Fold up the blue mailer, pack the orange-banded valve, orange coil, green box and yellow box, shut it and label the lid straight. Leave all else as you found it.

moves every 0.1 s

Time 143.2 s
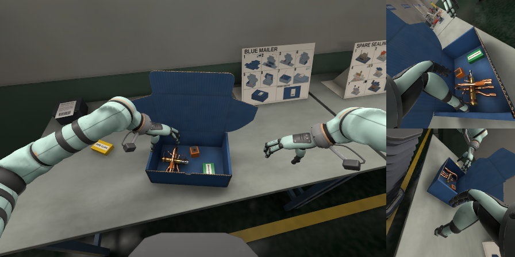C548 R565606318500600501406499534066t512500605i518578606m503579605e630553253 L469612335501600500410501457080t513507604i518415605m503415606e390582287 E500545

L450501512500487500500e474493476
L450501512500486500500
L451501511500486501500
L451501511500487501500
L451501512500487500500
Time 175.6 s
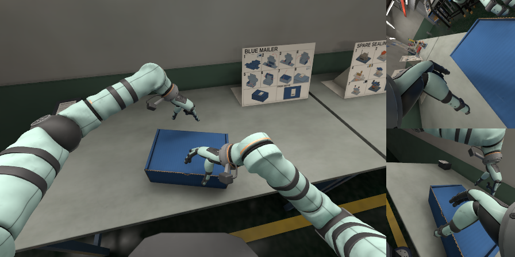C548 R499608307462590477442496581070t512498605i518581606m503581606e585611271 L490608363500599510400499510059t513510603i513414605m505464563e419568309 E500545

R528498503505492496500t500510500i500490500m500490500 L486480488506505509500t500490501i500511501
R542497506506489494500t500510500i500489500m500489500e534485492 L475474483509508513500t500487501i500511500
R550497506507488493500t500510500i500490500m500489500e535483488 L465474483510510516500t500487500
R552497506508487493500t500507500i500496500m500495500e535481486 L457481487510510516500t500489500i500507499
R552497507508486493500t500502500i500496500m500495500e533480485 L451491494509509515500t500488500i500510500
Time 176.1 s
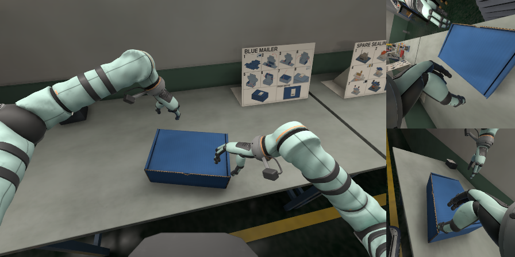C548 R524607311477596483425493566044t513511605i518568606m503568606e602603266 L471597357479593530407472522034t513493605i513428605m505464563e405558307 E500545

R551498508508486492500t500502499m500498499e529480484 L447499498508509514500t500488500i500512500
R551498508508487492500t500502499i500497499m500497499e524482484 L446501500507508513500t500490500i500512500
R552497507508487492500t501510499i500492499m500495499e521483484 L447502500507508513500t500491500i500505500
R553497506508486492500t500501500i500498500m500499500e519484485 L447502499508508513500t500493500i500505500
R551498506508487492500i500501500m500501500e515485487 L447501499508508513500t500497500i500504500
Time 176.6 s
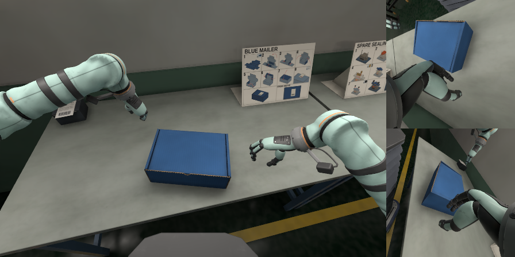C548 R553607316493600495410496544034t513516604i518562605m503563605e615593256 L442598358464580548421447530015t513479605i513441606m505464563e390555297 E500545

R548498506507488492500e512488489 L446502499508507514500t500500499i500502500
R535498505505491494500 L447503499508507513500t500493498i501508498m500500499
R516499502i500501500 L447503500508508513500t500498500i500501500
L447502500508508513500t500496500i500505499
R500499499500500499500 L447503499508507513500t501492498i501509497m500500498
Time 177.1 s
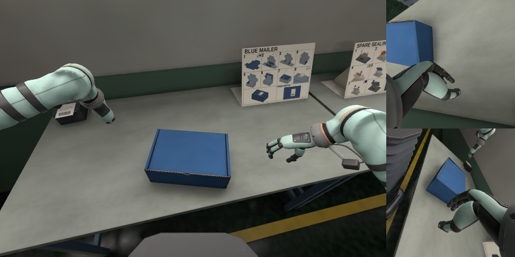C548 R565606318499600500406499534039t513513604i518565605m503565605e619590252 L412599359455561565441425530008t513476604i513447605m505464562e377554284 E500545

L447503499508507513500t499502500i499498500m500500501
L447502499509508513500t499503501m500500501
L447502499509508513500
L447502499508507513500
L447502500508507513500
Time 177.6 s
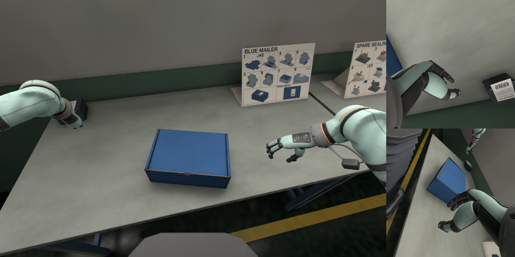C548 R565606318500600500406500534039t513513604i518565605m503565605e619590253 L383601360454539580465409524011t512477605i513444605m506464563e368552269 E500545

L447503500509508512500
L448503499509508512500
L447502499509508513500
L447502500508507513500
L448503500508507512500
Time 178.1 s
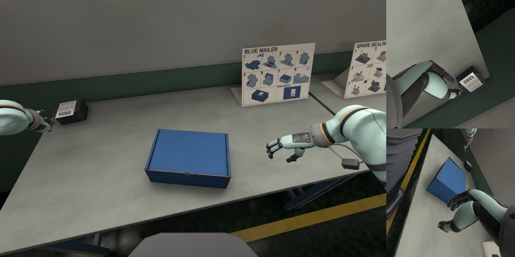C548 R565606318500600500406500534039t513513604i518565605m503565605e619590253 L354602361460515590490401512011t512477605i513444605m506464563e364550258 E500545

L460502499507506509500
L482500498
L496499499501500501500
hold
hold
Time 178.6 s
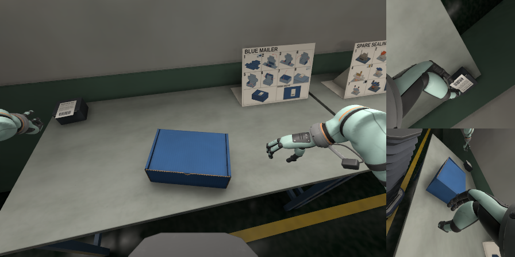C548 R565607318500600500406500534039t513513604i518565605m503565605e619590253 L346603361463509593497400508011t512477605i513444605m506464563e363550255 E500545

hold
L501499499
L502499499
R501498499
hold
hold
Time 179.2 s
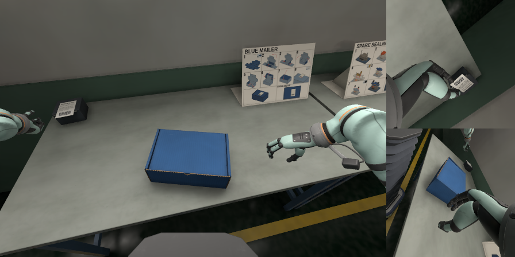C548 R566606318500600500406500534039t513513604i518565605m503565605e619589253 L347603361463509592497400508011t512477605i513444605m506464563e363550256 E500545

hold
B501503496
B503509485
B505514477
L497501500 B505513480
